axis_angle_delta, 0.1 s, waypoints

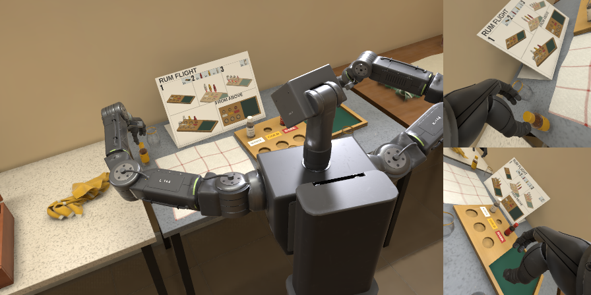R 497 -242 203, 0 0 -100, 82 58 0, 41, tips 13 13 105, 20 66 106, 6 67 106, -8 34 56, -18 33 50. L 591 477 132, 0 -1 -100, -94 34 0, 42, tips 12 -12 104, 20 -67 105, 5 -67 105, -8 -34 55, -18 -33 50. Base. Camera -596 297 991, 77 -8 -64, -18 -98 -9

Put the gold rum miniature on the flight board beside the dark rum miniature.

right position: 0.0 0.0 0.0; gripper: 4.1; thumb: 0.0 0.0 0.0; ring: 0.0 0.0 0.0; little: 0.0 0.0 0.0
left position: 0.0 0.1 -1.5; rotation: 0.89 0.19 0.40 0.1; gripper: 4.2; thumb: 0.0 0.0 0.0; index: 0.0 0.0 0.0; middle: 0.0 0.0 0.0; ring: 0.0 0.0 0.0; little: 0.0 0.0 0.0
base: 0.0 0.0 0.0
